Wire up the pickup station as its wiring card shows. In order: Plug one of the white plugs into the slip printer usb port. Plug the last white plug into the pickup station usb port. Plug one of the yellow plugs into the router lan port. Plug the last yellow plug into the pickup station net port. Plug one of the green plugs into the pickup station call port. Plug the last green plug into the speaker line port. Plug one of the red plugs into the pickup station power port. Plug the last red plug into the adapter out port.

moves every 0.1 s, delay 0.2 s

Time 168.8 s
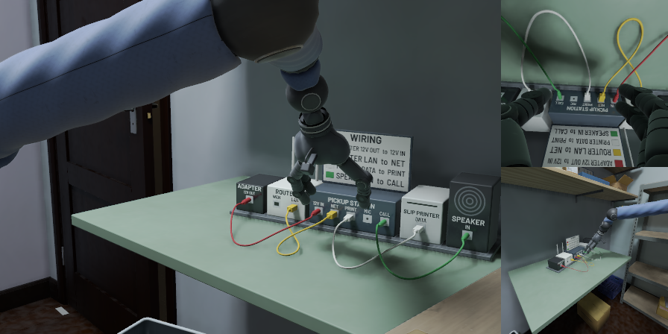C513 R549589572528585545415500553104t500436676i515562678m485562678e503500426

R543492476508500494500e492523469
R544492480508500495500
R544493485507501495500
R543494490506501496500
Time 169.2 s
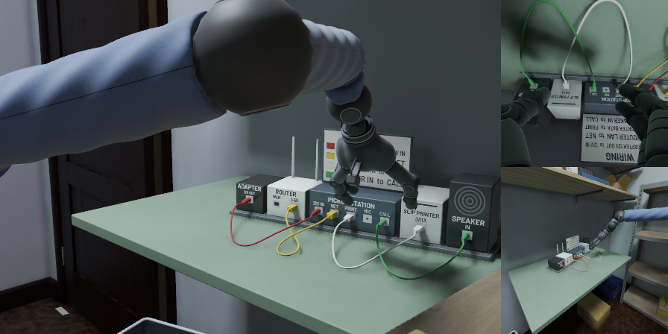C513 R570586560534577555415500552104t500436676i515562678m485562678e499510412

R543494495506500496500e502508500
R541494499506500496500
R538495502505501496500
R535496505504501497500
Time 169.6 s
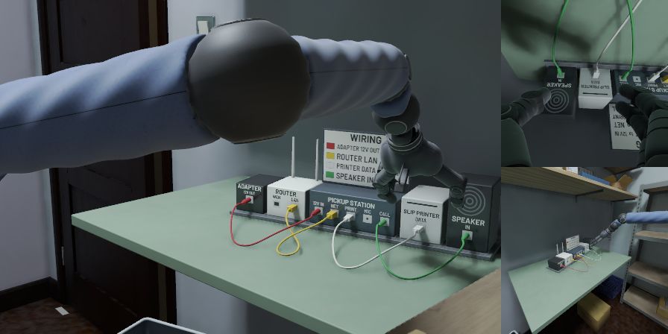C513 R588584557537570561415500552104t500436676i515562678m485562678e500513411

R527496505503500498500
R516497504502500498500
R507497502
R500497501
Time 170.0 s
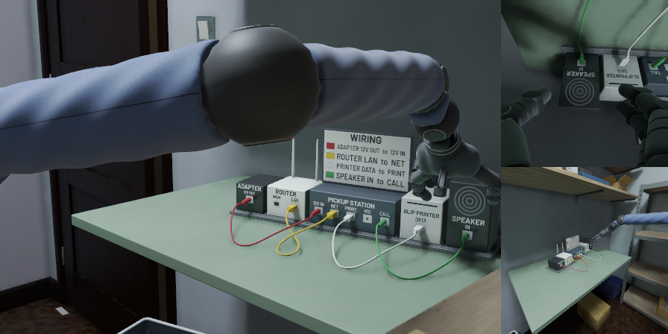C513 R605583558539565565415500552104t500436676i515562678m485562678e503515416

hold
hold
R500499503t500503500i500497500m500497500
R502499507t500505500m500498500
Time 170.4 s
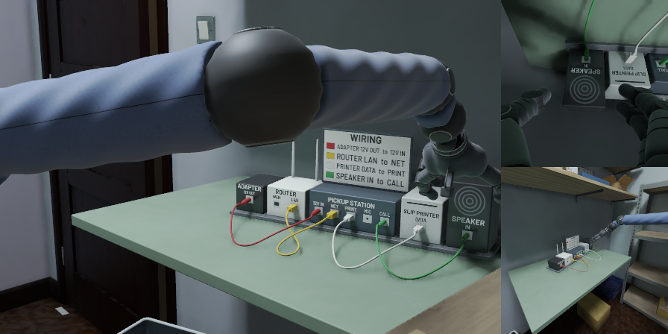C513 R606583558540564565415500553104t500436676i515562678m485562678e503515416

R506500512t500503500m500498500e506497515
R508500517t500502500e509496522
R510500522t500499500e510498525
R511501522t500501500i500497500m500498500e511500527
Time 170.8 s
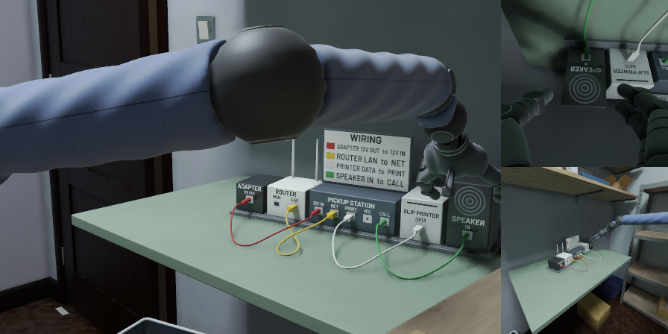C513 R608584562540564565415500553098t500439676i515560678m485560678e505514422

R511502520t500499500i500499500m500499500e510502525
R509501518i500501500e509502523
R506499514i500501500
R503498509i500501500
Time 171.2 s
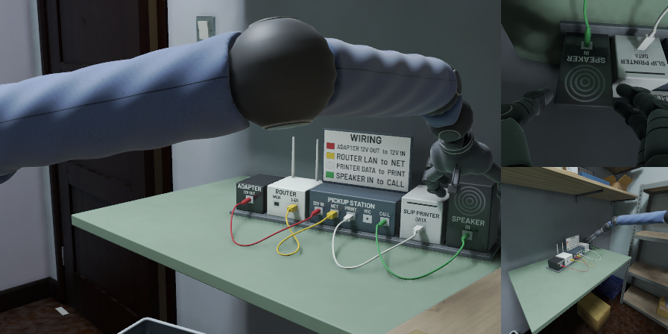C513 R614585571540565565415500553097t500439676i515558678m485559678e509513433

hold
hold
hold
hold
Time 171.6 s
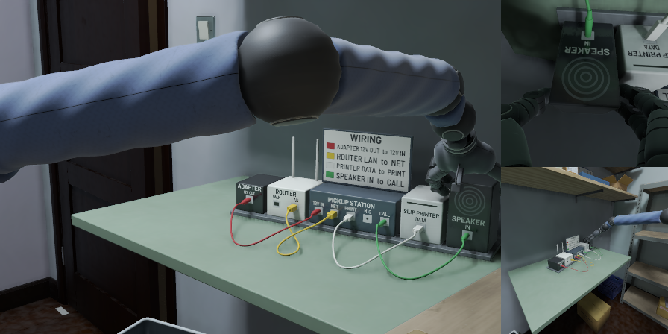C513 R615585575540564565415500553098t500439676i515559678m485559678e510513435

Rt500505500i500496500m500496500
Ri500495500
Rt500505500i500495500m500496500
Ri500495500m500495500
Ri500495500m500495500
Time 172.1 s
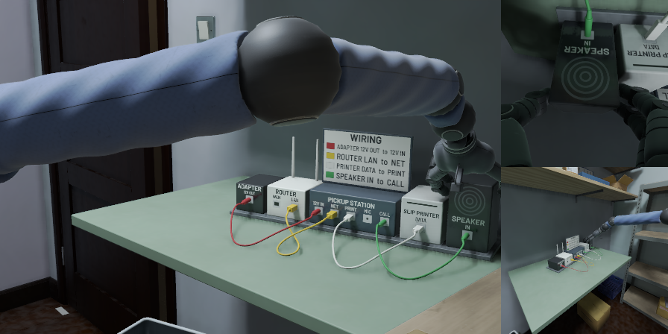C513 R615585575540564565415500553090t500443676i515555678m485556678e510513435

Rt500502500i500495500m500495500
Rt500505500i500495500m500495500
Ri500499500m500495500
Rt500501500m500499500
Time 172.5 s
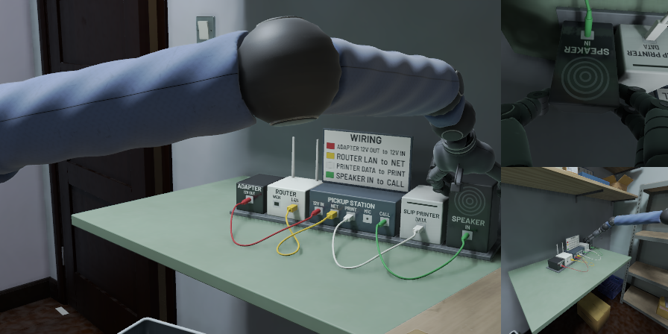C513 R615585575540564565415500553082t500446676i515551678m485551678e510513435

Rt500509499i500492499m500493499
Rt500519498i500484498m500486498
Rt500527496i500479497m500480497
hold
Rt500527495i500478497m500478497
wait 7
R498498499
R497498497
R496498494500501500500
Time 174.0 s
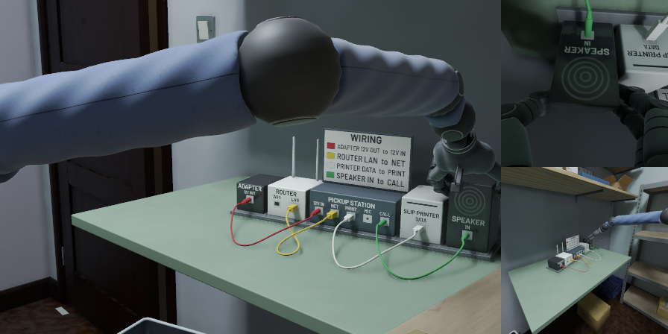C513 R615585575540564565415500553079t500448676i515550678m485550678e510513435

R494498491500502500500
R492498487500502500500
R490498483500502500500
R490498481499503500500
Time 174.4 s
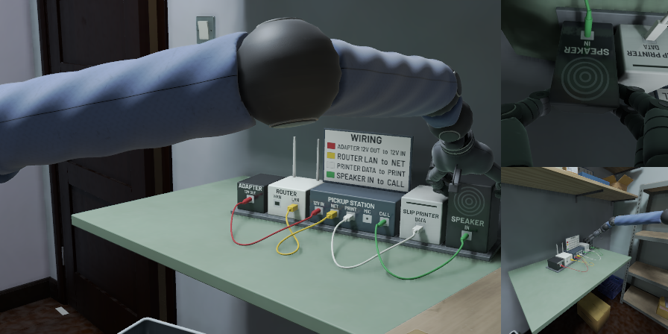C513 R615585574542564565416500554079t500448676i515549678m485550678e509513434

R490499481499503500500
R491500481499503500500
R491501480499503501500
R492501480499503501500e494501486
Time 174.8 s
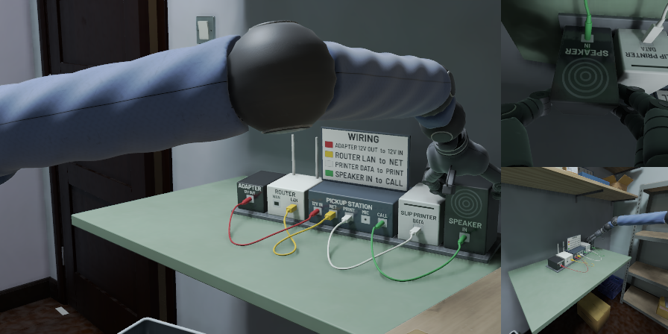C513 R611585568544564563418500557079t500449676i515550678m485550678e507514427

R492501480499503500500
R492502480499504500500
R493503480
R493503480498503501500
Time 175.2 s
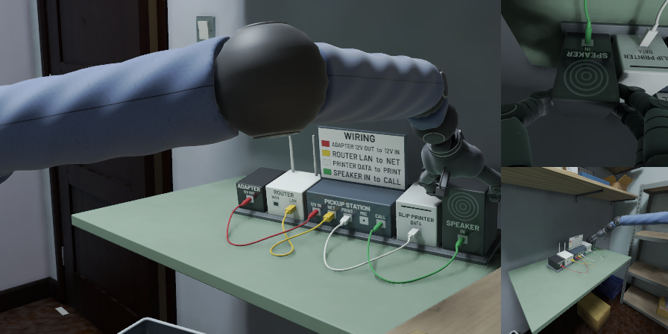C513 R608584563546563562420500560079t500450676i515551678m485552678e505514421

R494503480498504501500
R493503480499504500500
R492503480499504500500
R492503480
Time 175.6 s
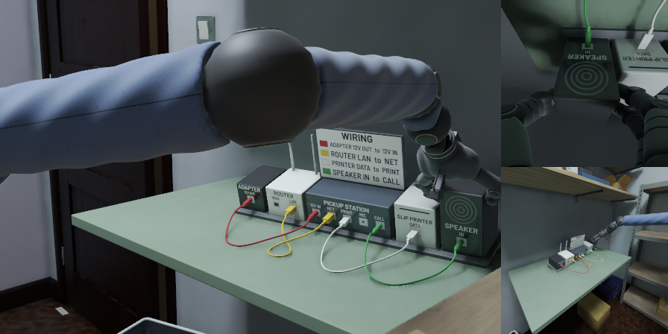C513 R606584557549563560422500563079t500451676i515552678m485553678e503516416

R492503481498503501500
R491503481498504501500e494501489
R491503481499503500500
R491503481499503500500
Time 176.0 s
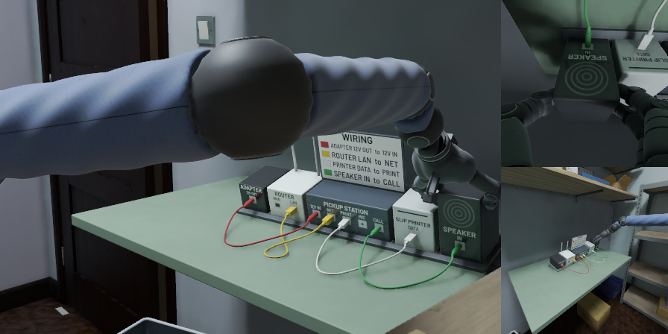C513 R603584551551564558425500566079t500451676i515552678m485553678e500517410

R491503481499503501500
R492503483498503501500
R493503485
R495503488499501500500
